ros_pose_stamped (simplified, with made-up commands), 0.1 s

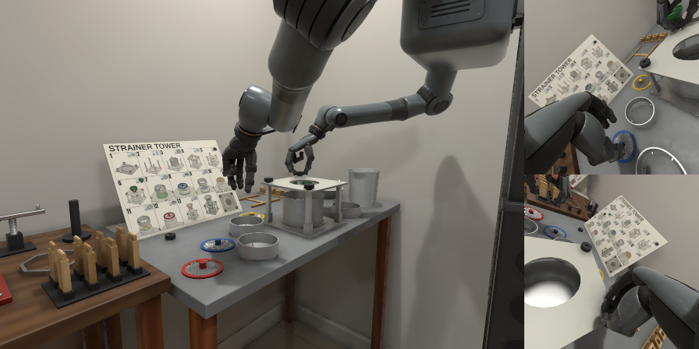R 504 -157 160, -3 -1 -100, 84 54 -3, 21, tips 17 28 123, 25 67 124, 6 66 124, -13 41 57. L 470 196 165, -2 2 -100, -94 35 2, 38, tips 17 -19 124, 26 -74 124, 6 -74 124, -13 -40 66. Base. Camera -35 775 312, 60 -79 -15, -80 -61 0
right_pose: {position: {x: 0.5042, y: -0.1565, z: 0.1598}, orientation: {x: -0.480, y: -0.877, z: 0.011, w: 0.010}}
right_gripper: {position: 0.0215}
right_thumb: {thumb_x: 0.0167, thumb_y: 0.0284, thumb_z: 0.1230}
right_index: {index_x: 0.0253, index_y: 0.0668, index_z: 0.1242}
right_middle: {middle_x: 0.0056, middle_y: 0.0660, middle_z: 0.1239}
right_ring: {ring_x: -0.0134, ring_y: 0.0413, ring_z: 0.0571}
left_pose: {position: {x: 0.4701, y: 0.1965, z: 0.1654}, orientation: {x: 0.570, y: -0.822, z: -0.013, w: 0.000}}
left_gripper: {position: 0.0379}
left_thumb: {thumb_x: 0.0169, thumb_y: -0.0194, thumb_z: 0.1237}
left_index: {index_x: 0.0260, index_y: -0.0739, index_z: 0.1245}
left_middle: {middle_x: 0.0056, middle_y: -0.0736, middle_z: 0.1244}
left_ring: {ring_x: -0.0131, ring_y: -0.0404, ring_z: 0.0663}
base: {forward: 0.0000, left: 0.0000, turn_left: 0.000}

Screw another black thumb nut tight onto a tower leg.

right_pose: {position: {x: 0.5036, y: -0.1571, z: 0.1567}, orientation: {x: -0.659, y: -0.752, z: 0.012, w: 0.004}}
right_gripper: {position: 0.0068}
right_thumb: {thumb_x: 0.0180, thumb_y: 0.0435, thumb_z: 0.1189}
right_index: {index_x: 0.0244, index_y: 0.0592, index_z: 0.1224}
right_middle: {middle_x: 0.0056, middle_y: 0.0585, middle_z: 0.1212}
right_ring: {ring_x: -0.0134, ring_y: 0.0433, ring_z: 0.0562}
left_pose: {position: {x: 0.4707, y: 0.1965, z: 0.1651}, orientation: {x: 0.570, y: -0.822, z: -0.013, w: 0.000}}
left_thumb: {thumb_x: 0.0167, thumb_y: -0.0192, thumb_z: 0.1239}
left_index: {index_x: 0.0259, index_y: -0.0743, index_z: 0.1248}
left_middle: {middle_x: 0.0056, middle_y: -0.0735, middle_z: 0.1243}
left_ring: {ring_x: -0.0133, ring_y: -0.0407, ring_z: 0.0662}
